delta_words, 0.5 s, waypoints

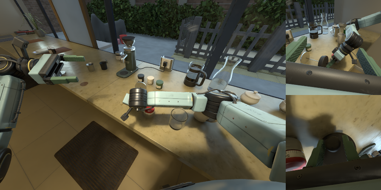R -55 435 390, -18 81 56, -91 -35 21, 38. L -244 178 347, 99 7 16, 14 19 -97, 110. Camera 488, 0 67 74, 100 0 0

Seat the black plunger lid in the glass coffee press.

R up 3 cw 1 tipleft 1 close 38
